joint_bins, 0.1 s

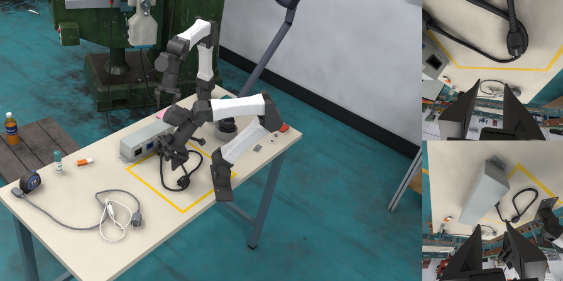R joints 56 14 81 58 79 -28, 282 46 1017, 11 48 -87, -99 9 -7, 50. L joints 0 -35 137 49 99 22, 265 310 949, 49 16 -86, -39 92 -5, 50. Camera 418 1539 2039, -18 -77 -61, -98 12 13

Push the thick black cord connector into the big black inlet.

117 107 146 122 121 128 170 126 132 124 126 120 114 169
